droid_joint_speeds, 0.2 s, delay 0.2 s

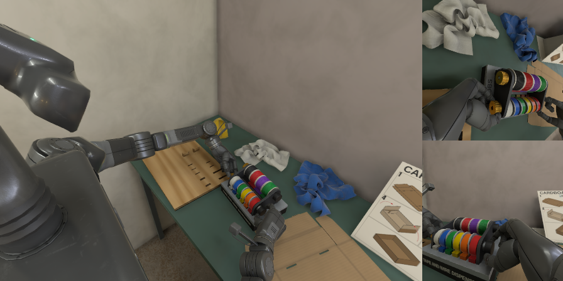R joints 7 11 -37 98 -19 -21 72, 483 32 78, 45 65 -61, 86 -13 50, 15, tips 15 25 124, 16 67 125, 6 44 71, -10 40 64, -21 39 57. L joints 50 36 -47 48 102 -78 27, 518 230 78, -47 -81 -35, -70 10 70, 15, tips 15 -26 124, 15 -67 125, 6 -45 62, -10 -43 56, -22 -42 51. Torso joints 379. Base. Camera 71 -235 741, 48 64 -60, 79 -61 -3

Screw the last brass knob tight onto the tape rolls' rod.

[0.71, 0.24, -0.29, 0.01, 1.52, -1.15, 0.16, 1.00, 0.004, 0.005, -0.005, 0.000, 0.000, 0.000, 0.000, 0.000, -0.008, 0.000, 0.000, -0.007, -0.002, -0.004, -0.005, -0.71, 0.21, 0.55, 0.68, 0.25, 0.86, -1.00, 1.00, 0.000, 0.000, 0.000, 0.000, 0.000, 0.000, 0.000, 0.000, 0.000, 0.000, 0.000, 0.000, 0.000, 0.000, 0.000, 0.004, 0.000, 0.000, 0.00]
